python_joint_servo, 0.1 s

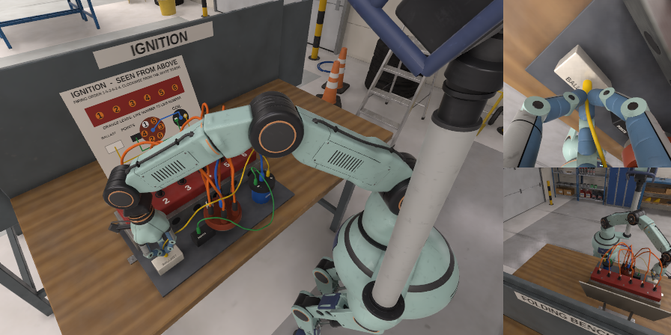R joints -42 49 65 -3 68 125, 426 414 919, -13 -6 -99, 16 -99 4, 0, tips 0 -9 146, 8 5 147, -5 2 147. Torso joints 275. Base. Camera -6 593 1621, 43 -58 -69, -80 -60 1
arm.servo_j([-0.738, 0.856, 1.129, -0.057, 1.192, 2.175])
arm.gripper.move(0.000)
arm.move_thumb(0.000, -0.009, 0.146)
arm.move_index(0.008, 0.005, 0.147)
arm.move_middle(-0.005, 0.002, 0.147)
torso.move(0.275)
base.move(0.000, 0.000, 0.000)

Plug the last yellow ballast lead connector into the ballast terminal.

arm.servo_j([-0.737, 0.869, 1.132, -0.058, 1.181, 2.176])
arm.move_thumb(0.000, -0.004, 0.144)
arm.move_index(-0.001, 0.000, 0.143)
arm.move_middle(0.003, -0.002, 0.142)
